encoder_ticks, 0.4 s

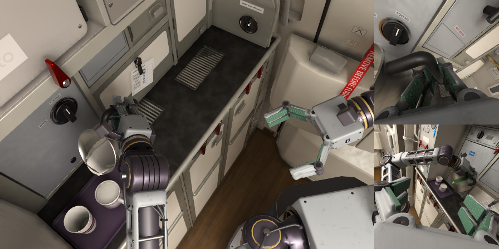R joints 102 8 -47 119 -87 60 30, 188 224 365, -9 92 -37, 100 10 0, 112. L joints 81 135 -41 133 96 -47 -93, 387 547 314, 93 23 -30, 37 -45 81, 17. Torso joints 437. Camera -32 418 906, 49 -3 -87, -16 -98 -6
3204,2135,1513,3399,1059,2729,2392,112,2969,3578,1578,3559,3137,1509,992,17,437

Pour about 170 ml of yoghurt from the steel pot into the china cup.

3204,2136,1513,3401,1059,2728,2392,112,2824,3547,1702,3581,3022,1406,1124,0,437
